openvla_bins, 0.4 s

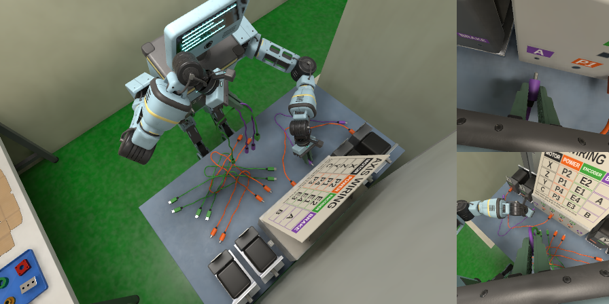R 32 -151 795, 67 32 67, 1 90 -44, 5. L 393 40 1233, 38 71 60, -76 61 -23, 16. Base. Camera 1198, -7 -43 -90

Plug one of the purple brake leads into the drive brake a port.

128 128 128 128 128 128 0 132 130 126 127 128 128 0 128 128 128
